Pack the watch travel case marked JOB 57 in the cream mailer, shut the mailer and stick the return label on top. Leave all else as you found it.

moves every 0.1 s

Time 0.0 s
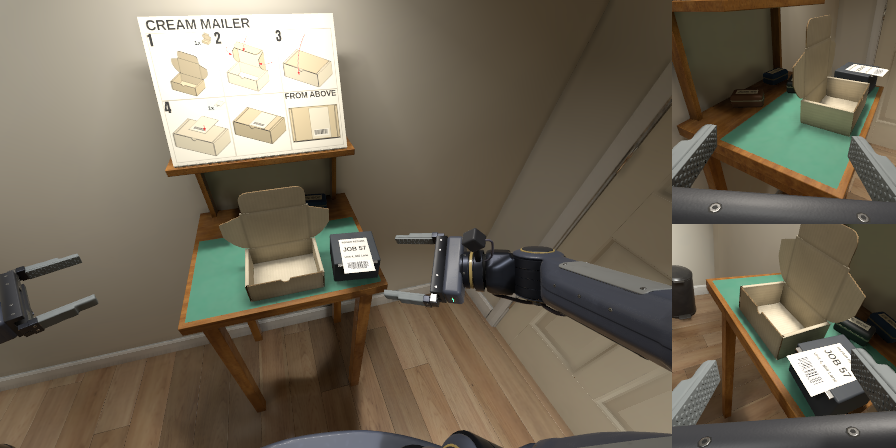C542 R528605337415537537528471592110e577537252 L382605329569518570570511429110e395553249

R501500499 L501499499
B501500506
B502501521
B504502538
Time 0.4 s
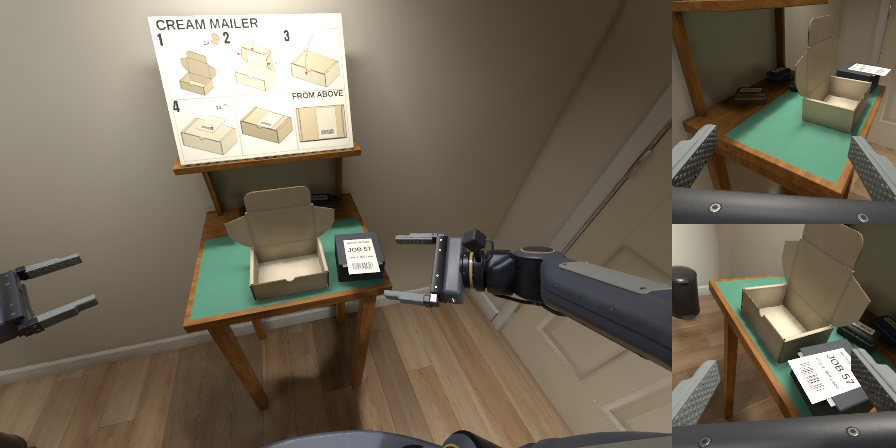C542 R528605337415537537528472592110e577537251 L382605329569518570570511429110e396552251

B505503547
B505503545
B503502531
R501499499
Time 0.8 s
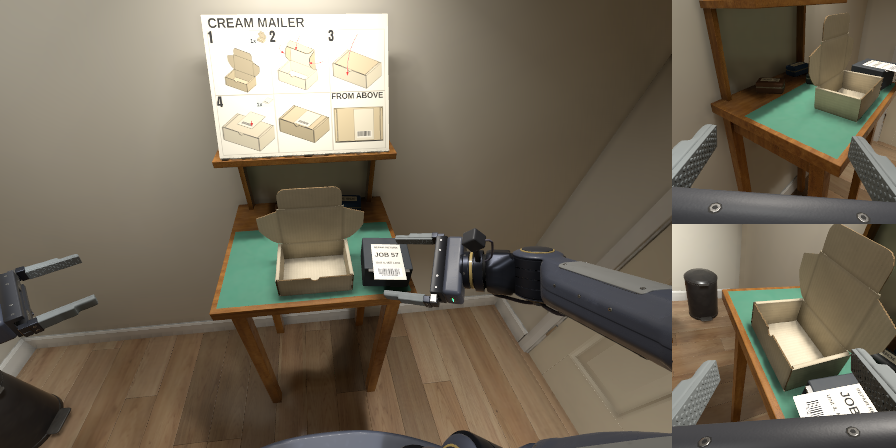C542 R528605337415538537527472592110e577537251 L382605328569518570570511429110e396552250

hold
hold
hold
hold
R501499504499501500500 L508498504499500501500
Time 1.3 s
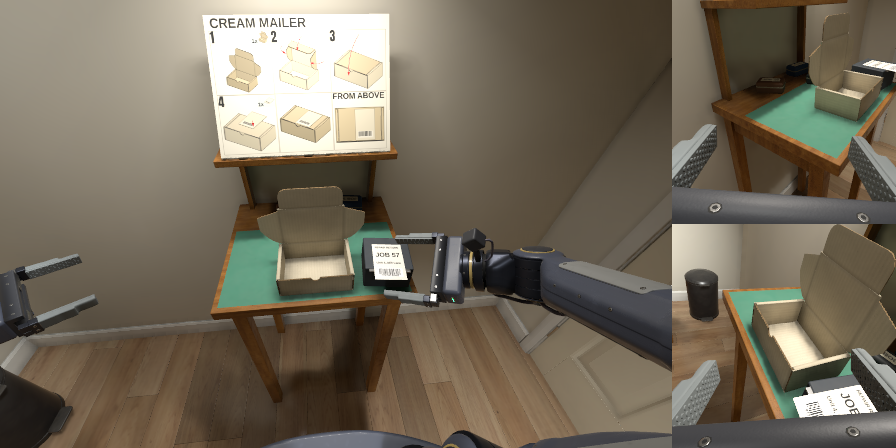C542 R528605337415538537528472592110e577537252 L382605329569518570570511429110e396552249

R502498511497502499500 L517497510497500502500
R504496521495503498500 L532495520495501503500
R505495528493505497500 L543494528493501504500
R506495533491506497500 L550493532492501505500
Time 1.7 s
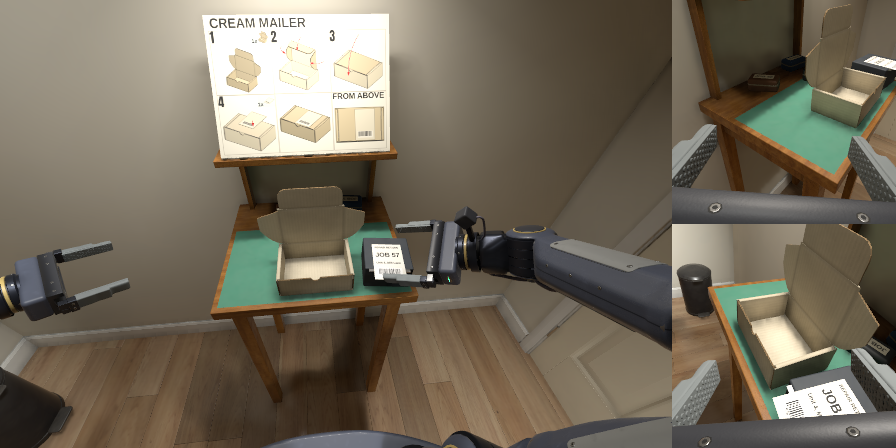C542 R529603347419544538532478592110e578538256 L396604338569527568568508428110e401548250

R506495534491507497500 L552493533492501506500
R505494535491507496500 L553493534492501506500
R505494535491507496500 L553493534492500506500
R505493536491506497500 L554493534491500506500
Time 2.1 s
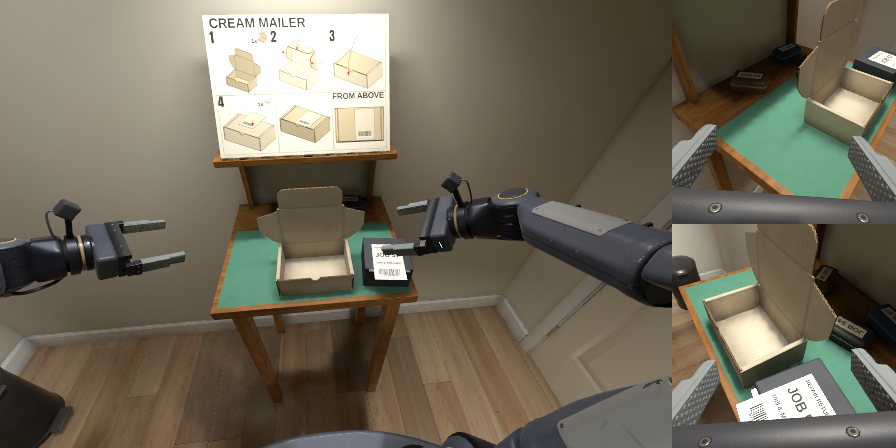C542 R531601362425553539539489591110e580539266 L417601353567540563567505426110e408544252

R505494535491506497500 L553493533491501506500
R505494534491507496500 L551493532492501506500
R505494531492507496500 L547493530493501505500
R504495522494505498500 L535495522494500504500
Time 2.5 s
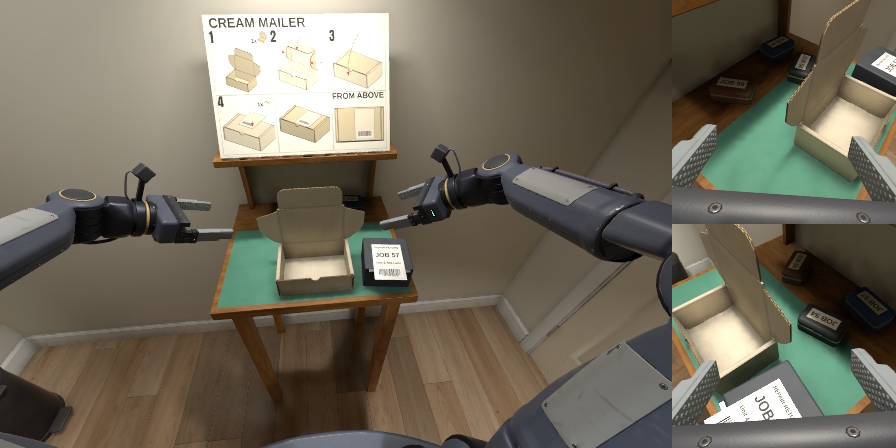C542 R533599375431561538547498588110e580541277 L437599366564552556565501424110e409544258

R503497514496503499500 L523496514496500503500
R502498506 L511497506
hold
R499499499
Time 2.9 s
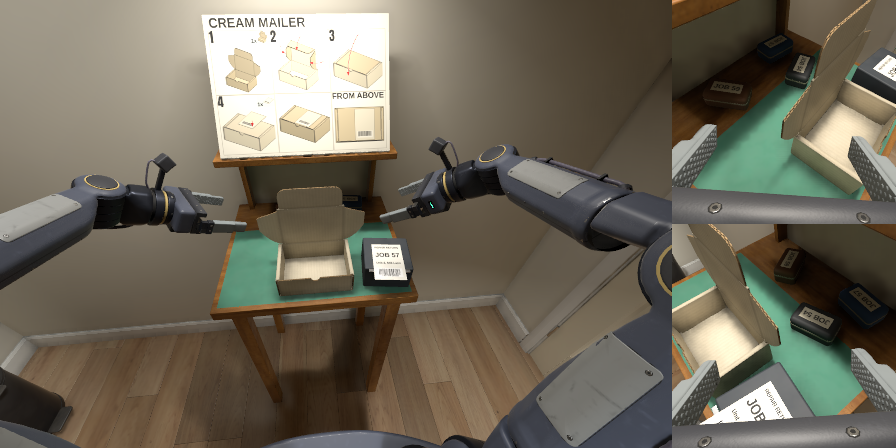C542 R533599378432563538548500588110e579542280 L441598369563555555566500425110e409545261

L500500499
hold
hold
R500499498
L500499498
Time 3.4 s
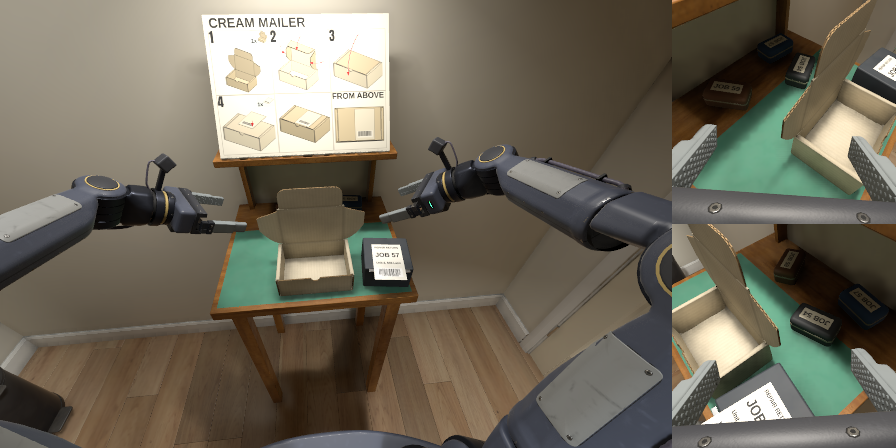C542 R533599378432563538548500588110e579542280 L441598369563555555566500425110e409545261

hold
hold
hold
R500504504
R501510511500500500497
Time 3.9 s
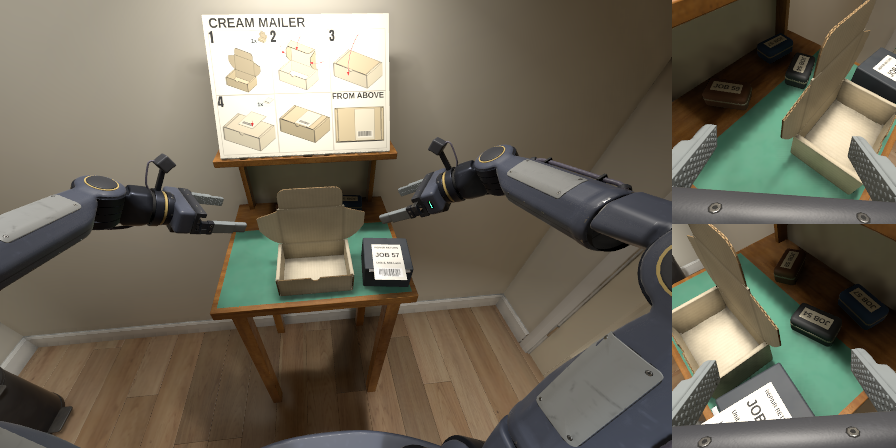C542 R533599379432563538548500588110e579542281 L441598369563555555566500425110e409545261

R501520521500501500500
R501528530500501501495
R500534535500501501500
R499536539502501502497
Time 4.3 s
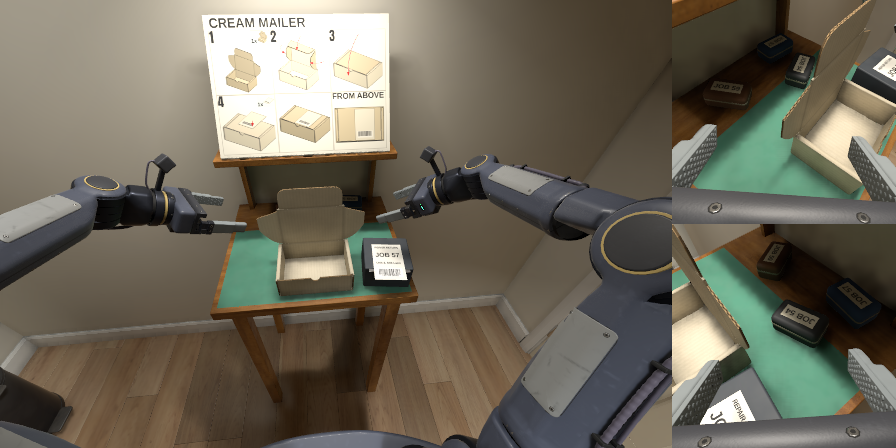C542 R533610390432562538549501587105e579548294 L441598369563555555566500425110e409545261

R494533539504502504500
R490532541505502508500
R486528540507502511500
R482527541508502512500
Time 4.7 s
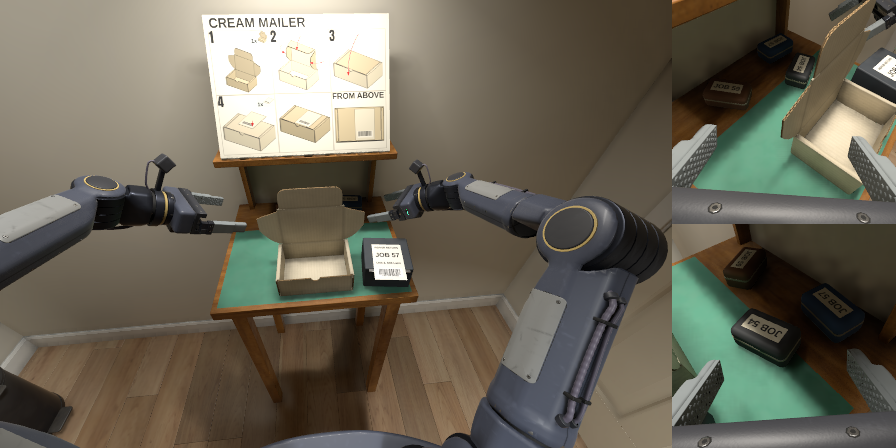C542 R529624407427553543551500586103e581561311 L441598369563555555566500425110e409545261

R479520537505502508500
R477516534502502503500
R474510530499501497500
R475507527496501492500
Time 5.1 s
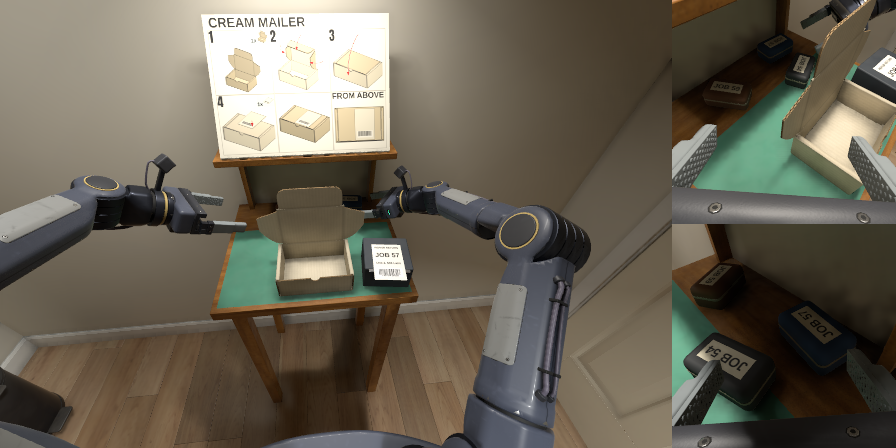C542 R520632422425548546552500585103e576574323 L441598368563555555566500425110e409545260

R475504525494500490500
R477505523494500491500
R483504516496501493500
R488502510498501495500
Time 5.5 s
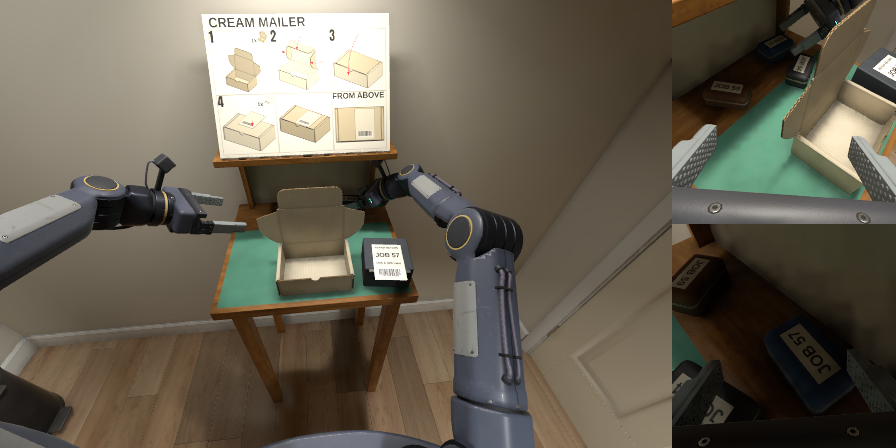C542 R511634431432560541552501585103e560580331 L441598368563555555566500425110e409545260

R495499504
hold
R501499499500500500500
hold
hold
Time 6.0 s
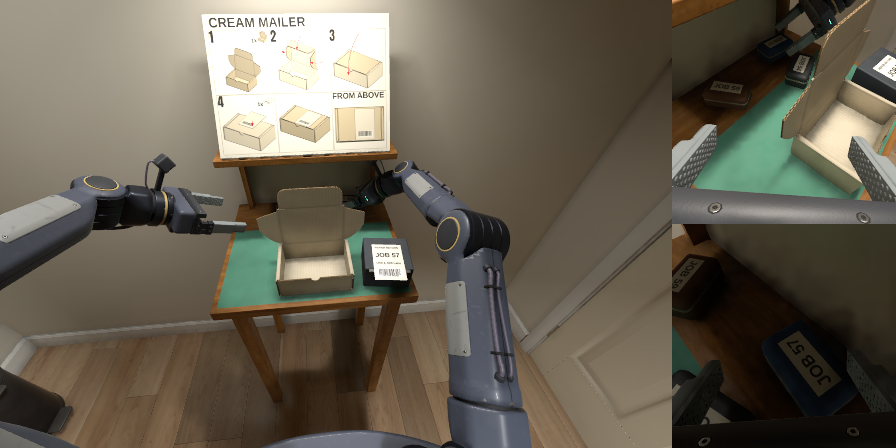C542 R509634432433562541553500585103e558581332 L441598368563555555566500425110e409545260

R499502501500500499500
R497504504499500498500
R495508508498500497500
R495510510497500495500
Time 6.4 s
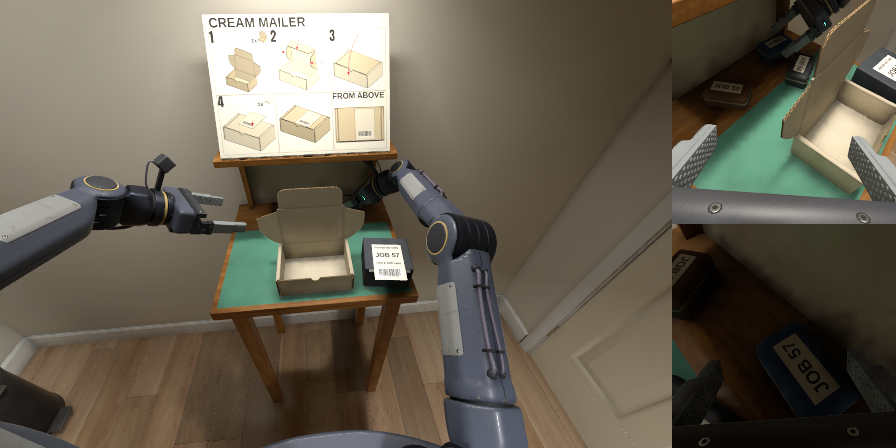C542 R508636435435565540553500585103e555585334 L441598368563555555566500425110e409545261

R497512509497500495500
R498512506497500495500
R500509502
R500506500499500498500
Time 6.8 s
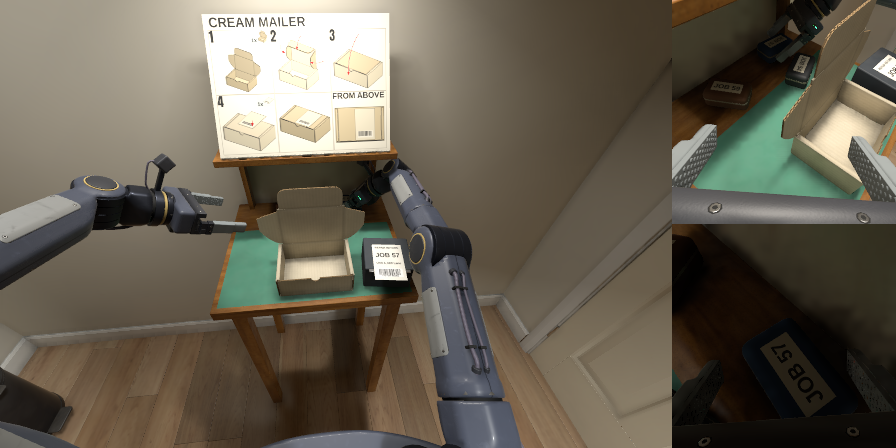C542 R507641437439570538552500585103e550595337 L441598368563555555566500425110e410545260

hold
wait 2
R501499498500500500460
R501499498500500500460
R501499498500500500460
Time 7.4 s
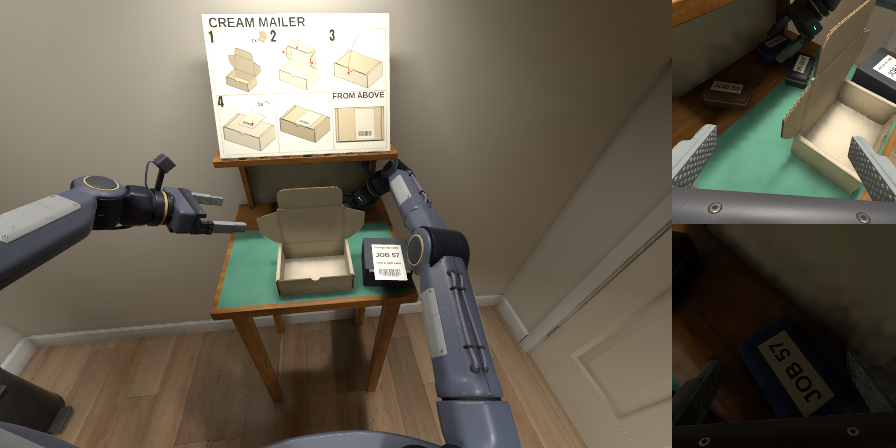C542 R507642438440571537553500585097e549596337 L441598368563555555566500425110e409545260

R500499498500500500460
R500499498500500500462
hold
hold
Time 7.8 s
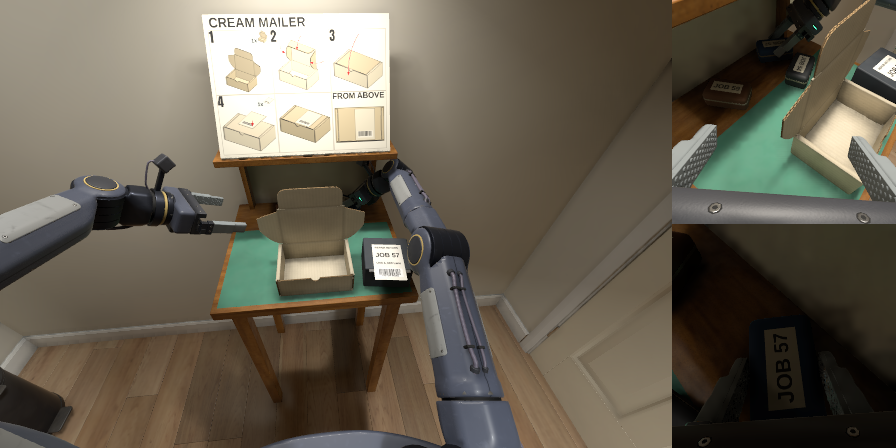C542 R507642438440571537552500585057e549596337 L441598368563555555566500425110e409545260

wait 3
R502499498
R504497497
R511493495
R519490493501499501500
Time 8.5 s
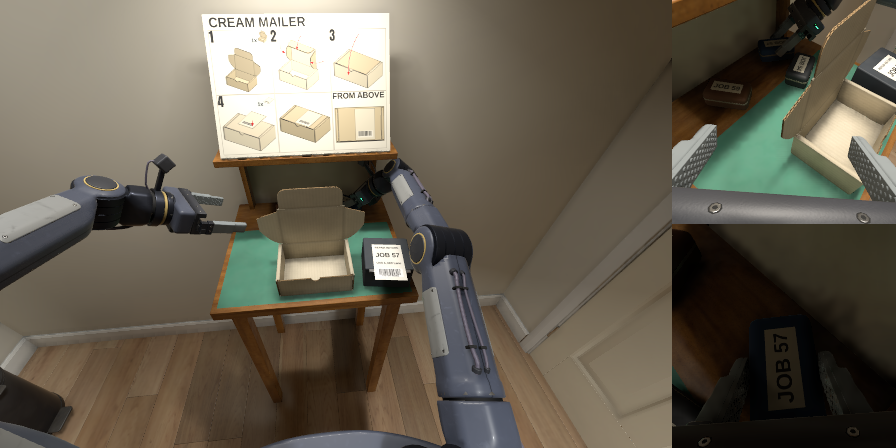C542 R509641437440571537552500585056e550594337 L441598368563555555566500424110e410545260

R529487490
R536488487501498502500
R540487486501497502500
R540489485501497501500
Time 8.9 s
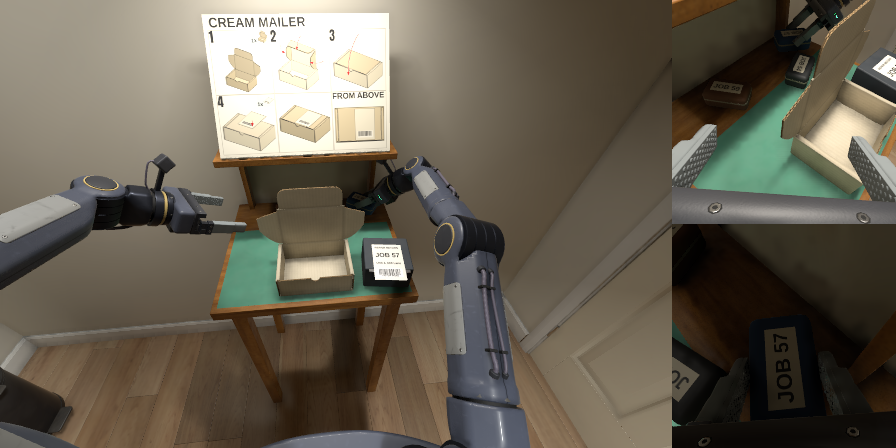C542 R523637433437569536550500587056e560586333 L441598368563555555566500424110e409545260

R536486480501498501500
R531484472500498501500
R522480462499499499500
R517478454
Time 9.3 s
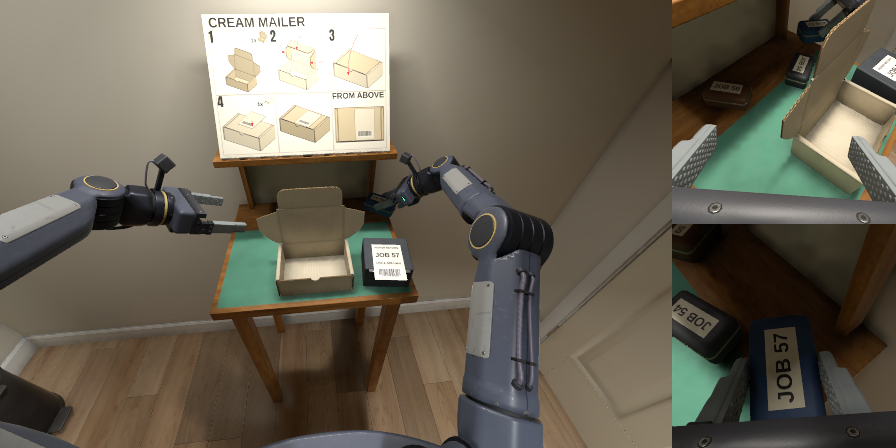C542 R535631422436568535548500588056e570574325 L441598368563555555566500424110e409545260

R512474448499500498500
R511476447499500498500
R506478446499499498500
R500482446
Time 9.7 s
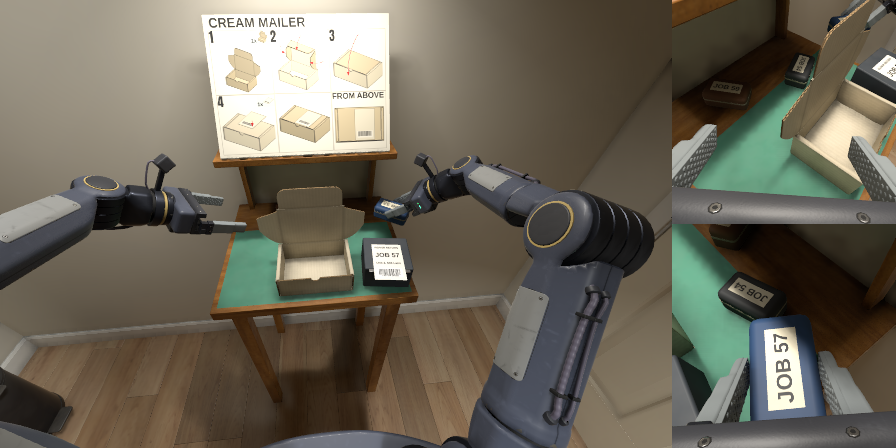C542 R540621402438570535548499587056e576555307 L441598368563555555566500424110e409545261

R490486446499499499500
R482490446
R477493448499498499500
R473494451499497500500
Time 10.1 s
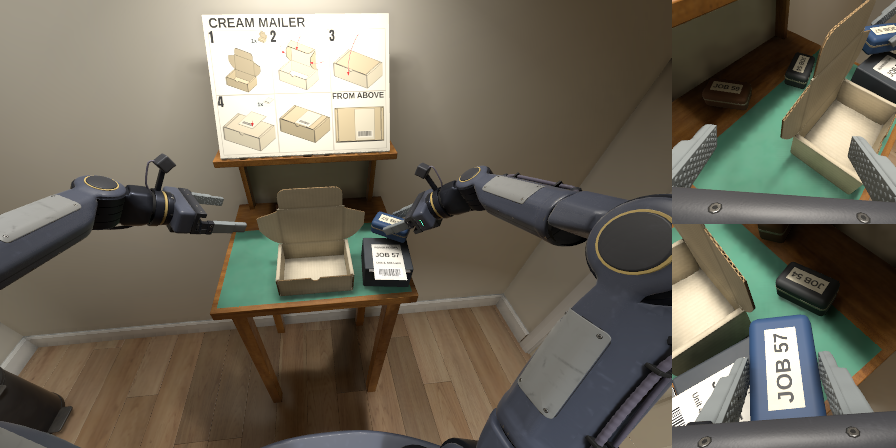C542 R534617380439571534547499588056e576544288 L441598369563555555566500424110e409545261

R465497459499495500500
R456500470499494500500
R449503484499495499500
R444505494
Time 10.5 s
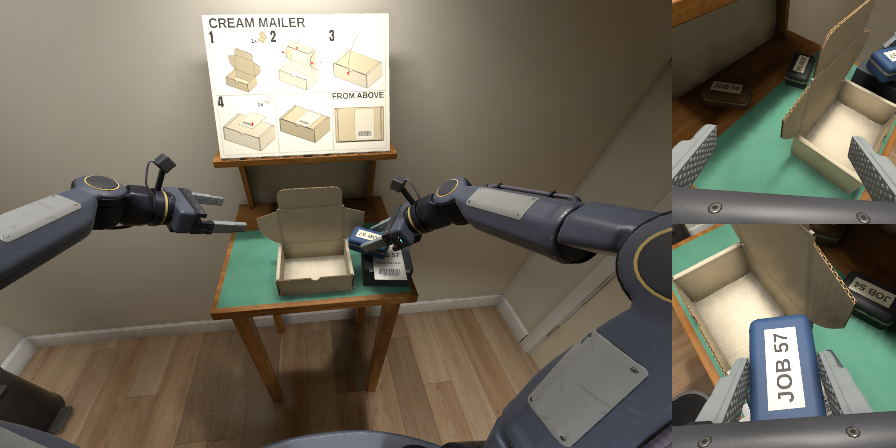C542 R517617367437572529541500591056e574541283 L441598369563555555566500424110e409545261

R444506500500499500500
R444506501
R445505502
R449504502
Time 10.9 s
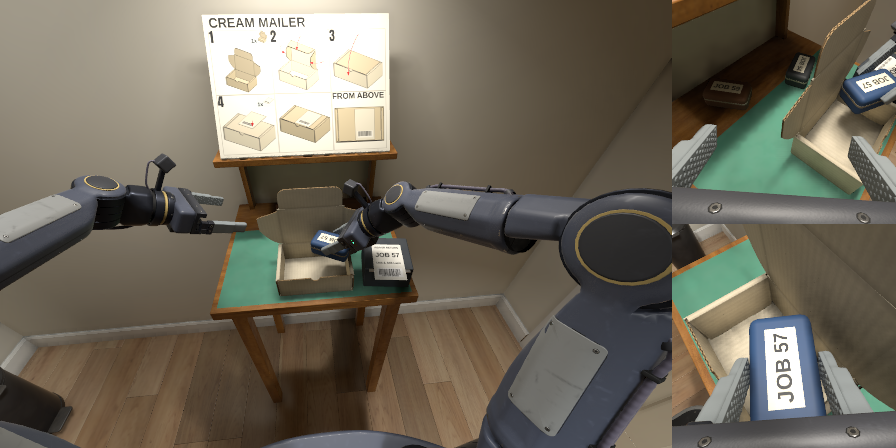C542 R494620368437573528540500592056e566542291 L441598369563555555566500425110e409545261

R461503502
R475502501
R489500500
hold
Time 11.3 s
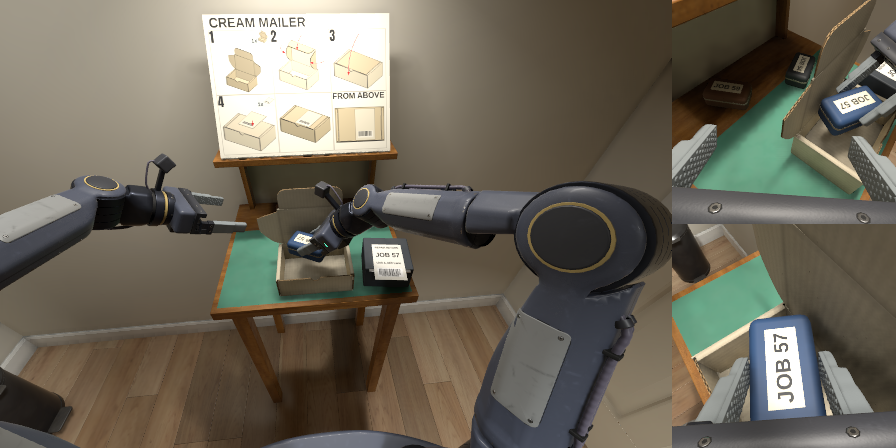C542 R482622368437572528541500591056e559543295 L441598369563555555566500425110e409545261

hold
hold
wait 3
R502499500
hold
